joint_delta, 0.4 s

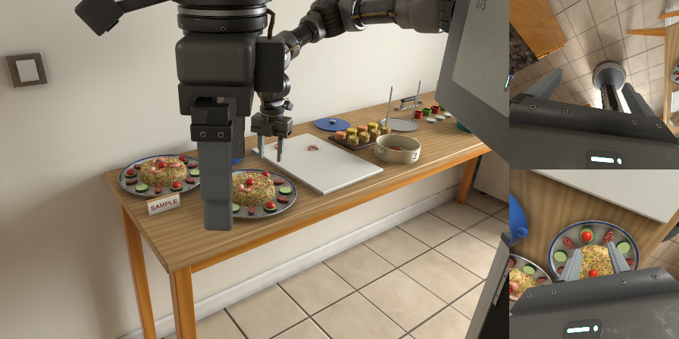R joints 79 53 -104 97 -68 -10 64, 479 -398 95, 1 0 -100, -94 35 -1, 47. L joints 139 38 -135 99 -75 35 140, 514 369 441, 0 0 -100, 0 -100 0, 110. Torso joints 889. Camera 477 669 604, 4 -89 -46, -100 -5 1

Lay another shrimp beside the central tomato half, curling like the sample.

R483632494527530500362501 L500500500501500500501500
